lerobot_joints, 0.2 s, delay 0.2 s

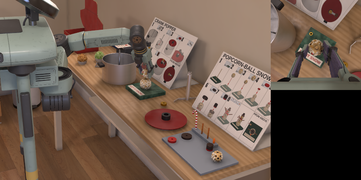R joints -84 103 77 103 97 88 -63, 719 309 112, 33 29 -90, 67 -74 0, 45. Torso joints 618. Base. Camera 25 -1491 914, 30 85 -42, 95 -32 4
{"j1.pos": -83.5, "j2.pos": 102.9, "j3.pos": 76.8, "j4.pos": 103.4, "j5.pos": 97.3, "j6.pos": 87.8, "j7.pos": -63.5, "grip.pos": 37, "t1.pos": 618.0, "forward.pos": 0.0, "left.pos": 0.0, "turn_left.pos": 0.0}

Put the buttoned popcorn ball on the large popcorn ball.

{"j1.pos": -83.8, "j2.pos": 102.2, "j3.pos": 77.7, "j4.pos": 104.3, "j5.pos": 98.3, "j6.pos": 87.2, "j7.pos": -64.0, "grip.pos": 30, "t1.pos": 617.9, "forward.pos": -0.1, "left.pos": 0.0, "turn_left.pos": 0.0}
